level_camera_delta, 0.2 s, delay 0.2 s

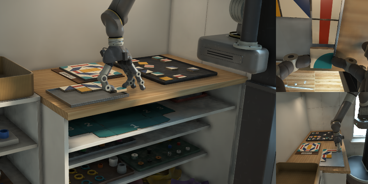R -57 468 1518, 9 99 -7, 79 -3 61, 41, tips 0 -35 158, 30 95 176, 0 30 160, -30 97 176. Base. Camera 498, 1 30 95, 100 -4 0

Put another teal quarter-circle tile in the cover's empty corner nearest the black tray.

R499505502500498499485t500508497i500500500m500489496r500500500
